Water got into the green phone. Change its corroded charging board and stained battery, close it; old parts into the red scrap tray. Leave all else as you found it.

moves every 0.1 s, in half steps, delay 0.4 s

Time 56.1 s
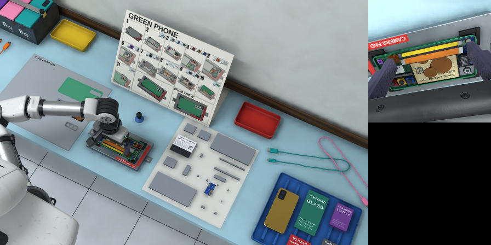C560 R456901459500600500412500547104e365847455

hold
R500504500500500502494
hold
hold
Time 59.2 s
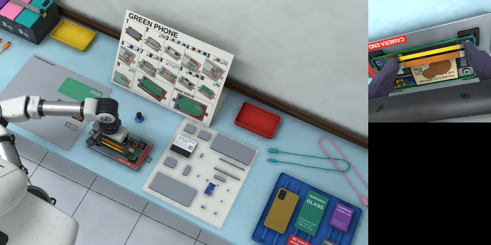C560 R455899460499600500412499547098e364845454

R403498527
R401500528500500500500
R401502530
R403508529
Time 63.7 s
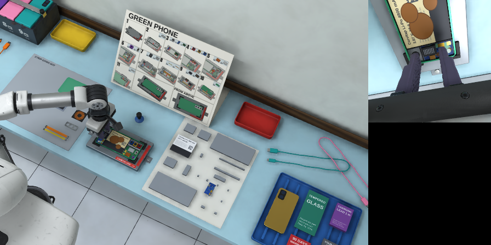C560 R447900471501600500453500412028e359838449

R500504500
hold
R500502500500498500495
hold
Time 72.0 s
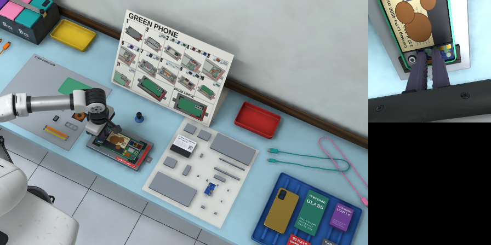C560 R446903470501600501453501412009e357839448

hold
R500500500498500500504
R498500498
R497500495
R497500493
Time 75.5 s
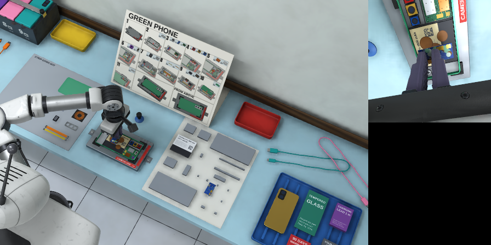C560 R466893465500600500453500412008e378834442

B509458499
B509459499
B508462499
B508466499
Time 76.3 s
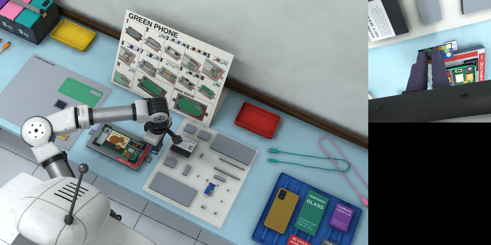C560 R501893455500600500452500412008e413834433

B502490499
hold
hold
R498500500
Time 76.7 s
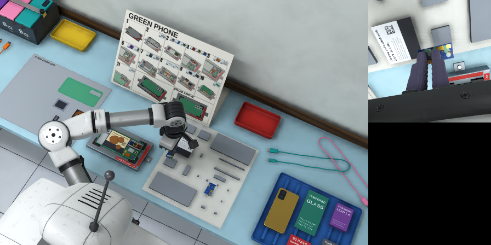C560 R510893452500600500452500412008e422834430

hold
hold
R519498507
R542496516
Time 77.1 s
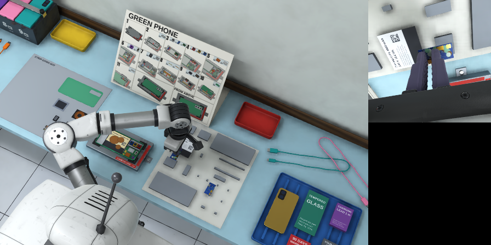C560 R512893452500600500452500412008e423834430

R569498524
R586498532
R598500536
R604500537500498500500
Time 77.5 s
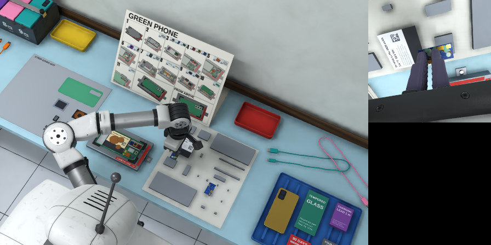C560 R516893453500600499452499412008e427834432

R606502537
R606502539
R606502539
R606502539502498498500
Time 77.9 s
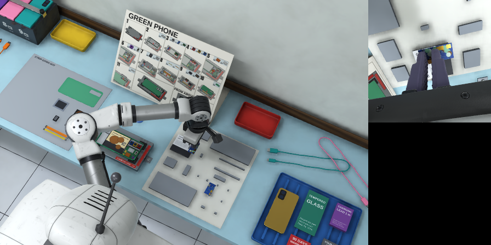C560 R533893459499600499452499412008e447834441

R606502539
R606504539
R606506539
R604508539
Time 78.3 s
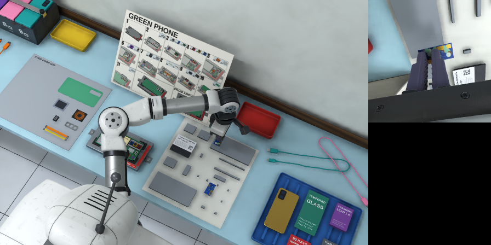C560 R559893468499600499454499411008e471837445

R598510538502498500500
R590512535
R571516526
R548522519
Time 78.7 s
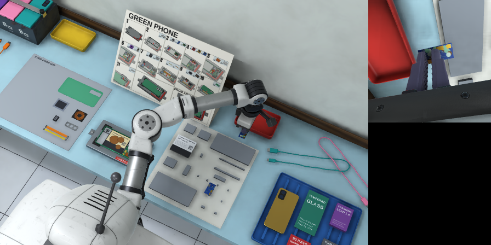C560 R578893475500600499454499411008e497841443

R523518511
R507512505
hold
R500502500
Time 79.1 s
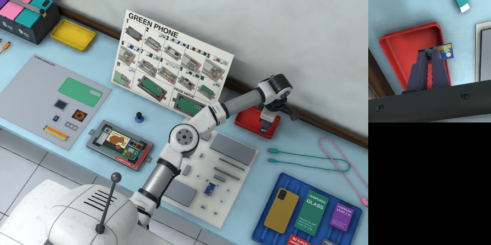C560 R595896481499600499455499411008e521847432

R500502500
hold
hold
R501512504
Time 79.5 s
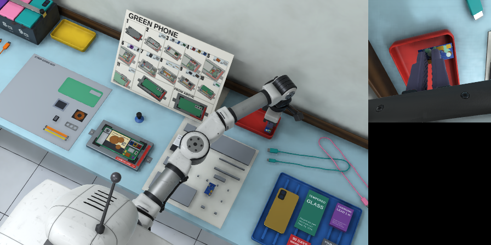C560 R597898482500600500455500411008e523848431

R505526507
R507534507
R504534503
R502524500
R500516500
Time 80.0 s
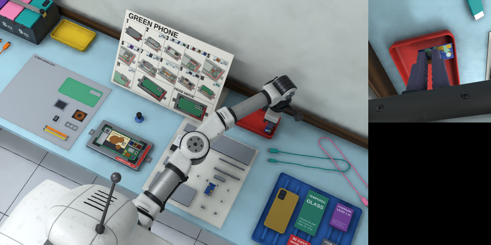C560 R598900483500600500455499411008e525850431

R500508500
R500508500500500500515
R500508500500500500506
hold
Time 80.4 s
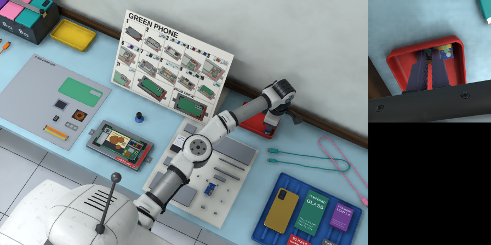C560 R598905484500600500455500411008e525852430

hold
hold
hold
hold
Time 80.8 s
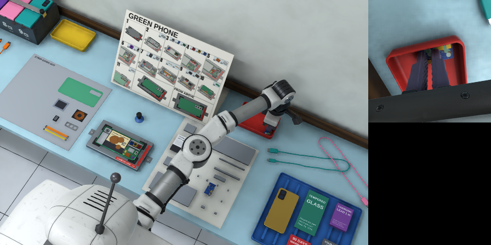C560 R598905484500600500455500411008e525852431

hold
R500496500
R500482500
R500472500
R498470498
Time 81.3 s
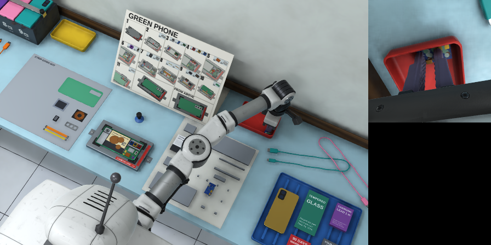C560 R598905484500600500455500411014e525852431

R485474494
R467478489
R440482483500508500500
R422488477498516500500
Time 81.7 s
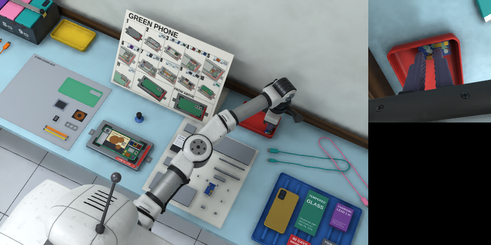C560 R598900483500600500454500411014e525850430

R407490475498526500500
R401492474498532500500
R397492473498536500500
R395496473498536500540
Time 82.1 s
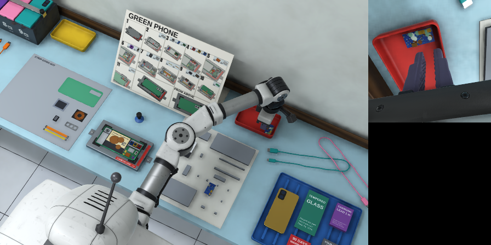C560 R584897479500600500448500415014e505845440

R394496475498536500540
R396496479500536500540
R396496481500538500540
R394498481498538500540
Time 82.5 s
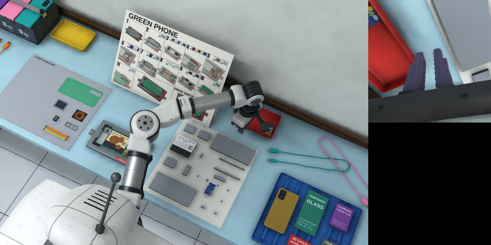C560 R562896474500600500428500431014e479841446

R394498481498536500540
R395500483498536502530
R395500485500536502500
R395500487500536500500
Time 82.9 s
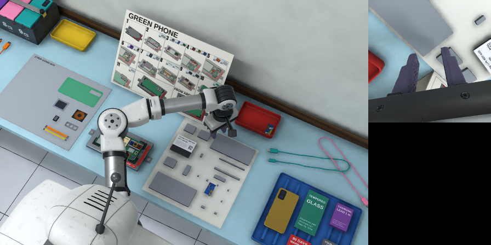C560 R540896470501600500412501453054e455840444

R395498487500536500500
R395500487498536500500
R394500489498536502500
R394502491500536502500
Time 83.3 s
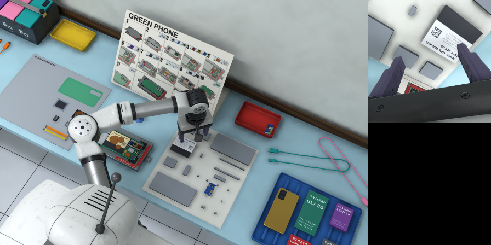C560 R521896467500600501403500474078e434841438

R394502493500536500500
R394502493500536500500
R393502497500536500500
R395502499500536500500
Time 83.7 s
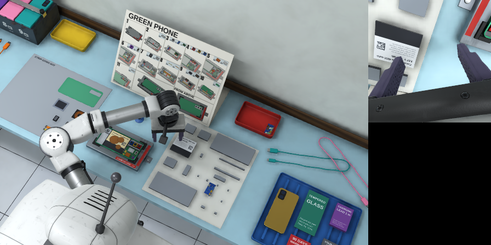C560 R495896464500600500400500504078e415844427

R399504500500536502500
R407506501500534502500
R427508504500526500500
R447506505500516500500
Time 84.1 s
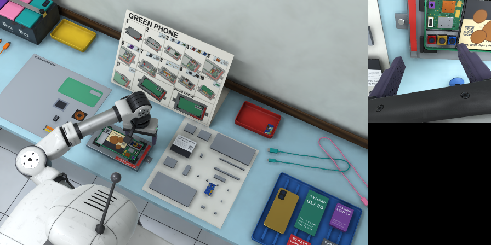C560 R475896464500600500404500528078e400849412

R471506504500508502500
R490506503
hold
R502502500
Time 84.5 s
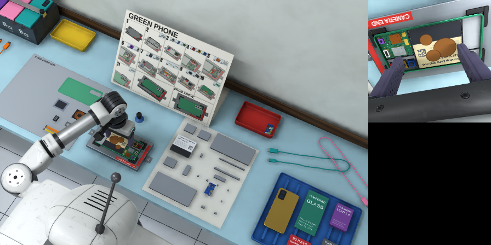C560 R458898464500600500411500546078e393852402

hold
hold
R502508500
R502516500
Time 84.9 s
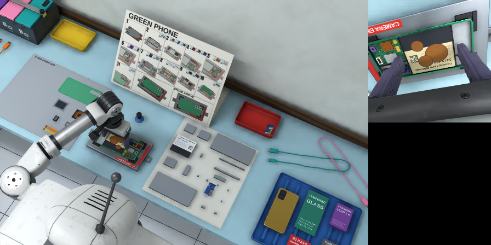C560 R458898465499600500412499547078e393853402

R502518500
R502516500
R500512500
R500508500
hold
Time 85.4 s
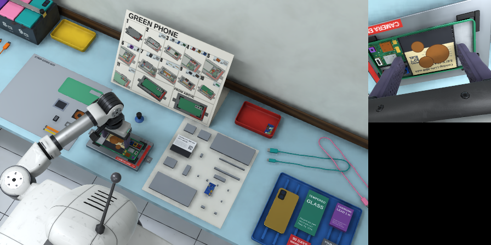C560 R458901465499600500412499547078e393854402

hold
R500504500
hold
hold
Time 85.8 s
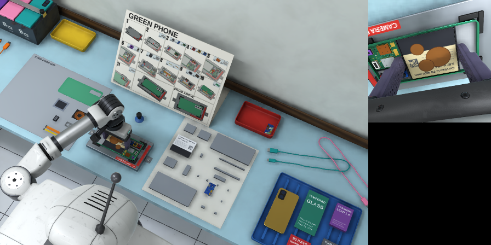C560 R458902465499600500412499547078e393855402

R500504500500500500495
hold
R500504500500500500495
hold
R500504500500500500495
hold
hold
R500504500500500500495
R500504500500500500504
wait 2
R496504501
R493504503
R493504503
hold
R500502500
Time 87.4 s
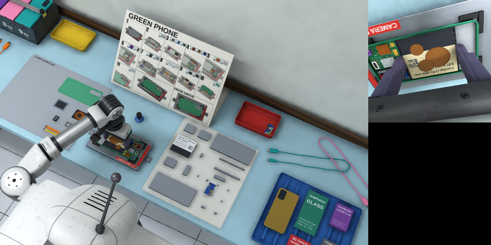C560 R458902465499600501412499547074e393855402

R502502498
R504500499
R502498498
R500494500
R500492500
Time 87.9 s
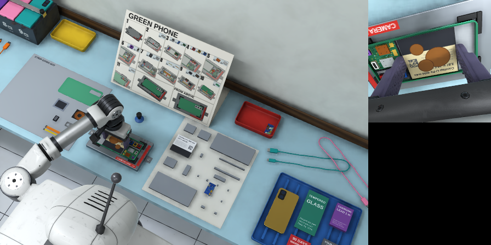C560 R458902465499600501412499547074e393855402

hold
hold
hold
R500490500
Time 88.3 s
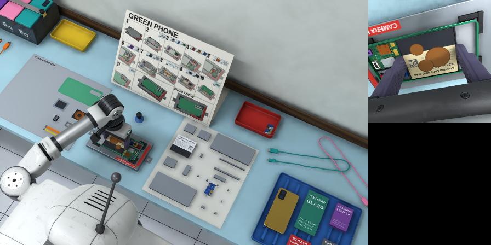C560 R458902465499600501412499547074e393854402

R502482498
R517480492
R537484483
R564488475
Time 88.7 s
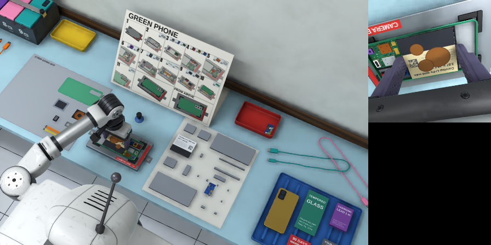C560 R458901465499600501412499547074e393854402

R585492470
R601496472498500500500
R607496475
R608496481
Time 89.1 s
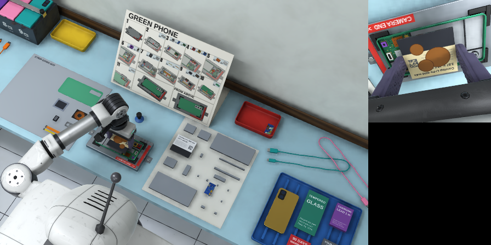C560 R469897460499600501412499547074e395851405

R609498485
R610498491
R612498496
R611498502
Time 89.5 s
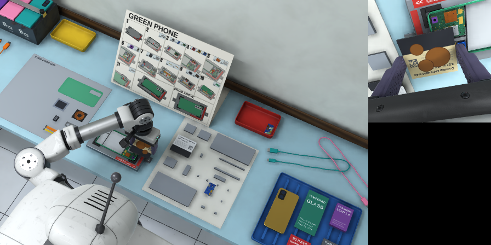C560 R491896456499600500411499546074e406848419

R610500508
R609500514500498498500
R609500517
R608500523
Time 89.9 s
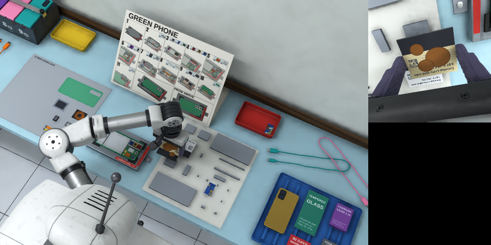C560 R512896455499600500411499546074e424845433

R607500529
R606502537500500500500
R603502543
R598502548
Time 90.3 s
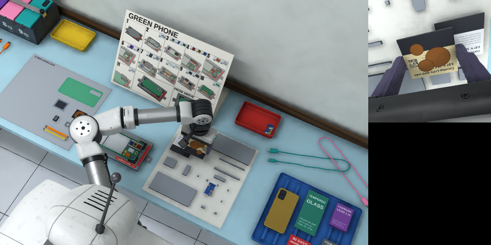C560 R538896459500600500411500546074e446844443

R595502554
R592504562
R587506569
R580506574502498498500
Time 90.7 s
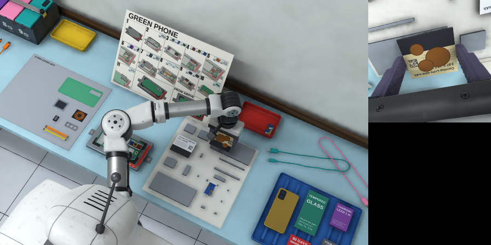C560 R560896468499600499411500546074e469844447

R570508575
R550508564
R529508549
R512506528
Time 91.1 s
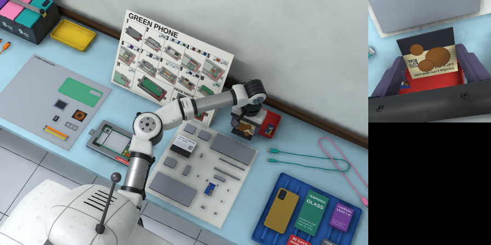C560 R577896480500600499411500545074e494847445

R502506512
hold
hold
hold
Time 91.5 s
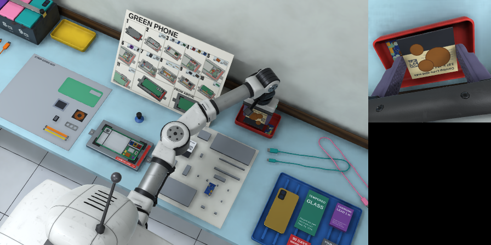C560 R585898490500600500411500545074e510849439

hold
hold
hold
R498500500
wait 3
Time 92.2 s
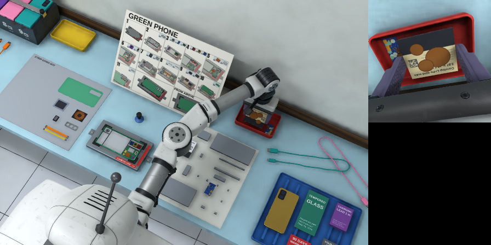C560 R585898490500600500411500545074e510849439

R497514504
R497528506
R497534504
R500530500
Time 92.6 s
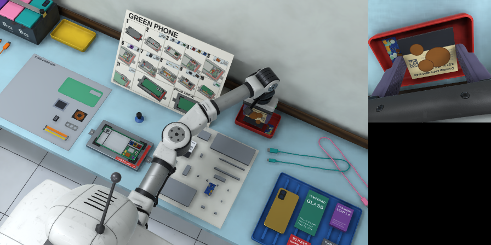C560 R584898490500600500411500545074e510849439

R500522500
R500512500
R500506500
R500508500500502500514
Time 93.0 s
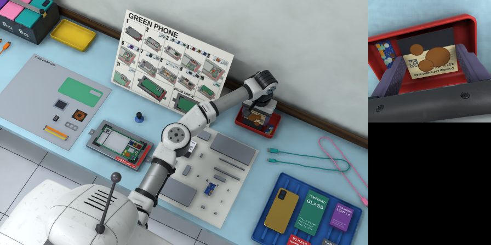C560 R584905491500600500411500545074e509852440

R500508500498502500506
hold
hold
R498506500500500500500
hold
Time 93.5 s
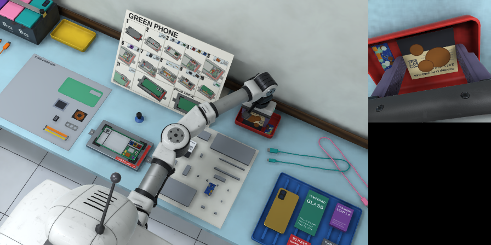C560 R584906491500600500411500545074e509853440

hold
hold
hold
R500492500
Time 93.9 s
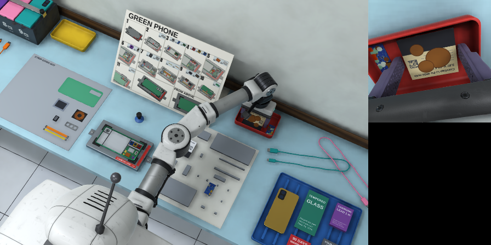C560 R584906491500600501411500546080e509853440

R500480500
R502472498
R501470496
R492470487500494500500
R480472473500486502500
R463478446497468504500
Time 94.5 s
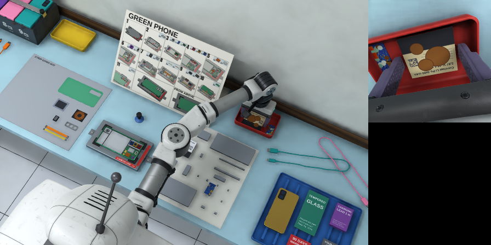C560 R584903491500600500411500546080e509851440

R450484422497450506460
R442490409497442508460
R439492404497440510460
R439496402497438508500
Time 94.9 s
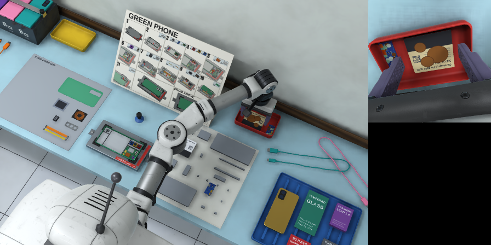C560 R581897487499600500408499539080e500848443

R439498402495438507460
R439498402495438507463
R439500402495438509500e436472495
R439502400497438510500
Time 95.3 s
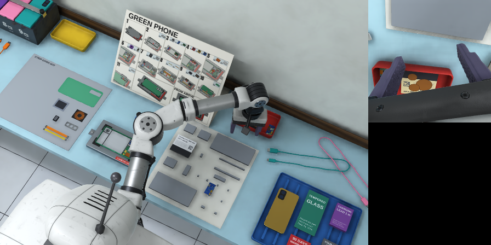C560 R567896465495600498401495491056e482843446

R439504402497438508500
R441508405497440508500
R446512413495440507500
R463518434495448505500
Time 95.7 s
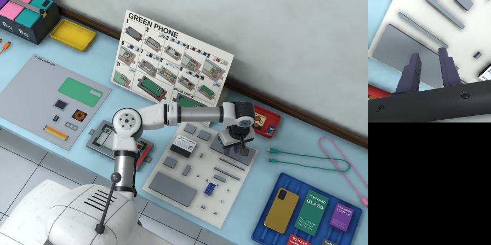C560 R554896444492599493415489449019e468838445

R478522458497460506500
R491518480497478504500
R497510493
R500504500
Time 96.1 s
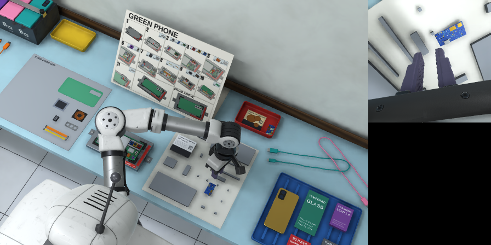C560 R543899427492599488444485419019e457833443

hold
hold
hold
R502508502500498500494
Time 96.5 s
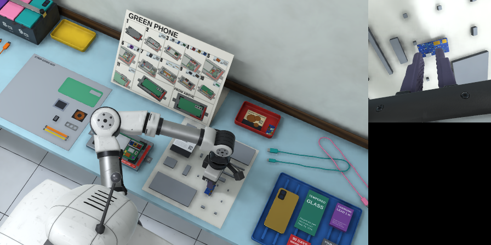C560 R542901424492599486452484414019e456834443

R502514502500496500500
R502514502
R500510500
R500510500
R498510498
